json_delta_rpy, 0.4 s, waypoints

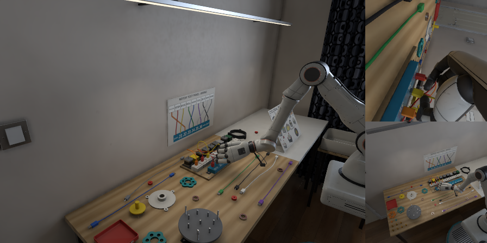R 711 88 75, 89 -11 -44, 16 99 7, 6, tips 23 46 156, 27 83 157, 9 63 90, -14 61 80, -32 60 73. Base. Camera 199 1114 717, 56 -75 -35, -80 -60 1

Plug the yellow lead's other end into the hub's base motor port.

{"arm": {"position": {"x": 6.4, "y": -3.2, "z": 5.5}, "rotation": {"roll": -1.5, "pitch": 4.1, "yaw": 2.7}, "grip": 0.03, "thumb": {"thumb_x": 1.1, "thumb_y": 1.9, "thumb_z": -0.8}, "index": {"index_x": -0.9, "index_y": 2.7, "index_z": -0.9}, "middle": {"middle_x": -1.0, "middle_y": -1.5, "middle_z": 14.1}, "ring": {"ring_x": 0.1, "ring_y": -4.6, "ring_z": 11.1}, "little": {"little_x": 2.0, "little_y": -4.1, "little_z": 8.9}}, "base": {"forward": -0.2, "left": -0.1, "turn_left": 0.0}}
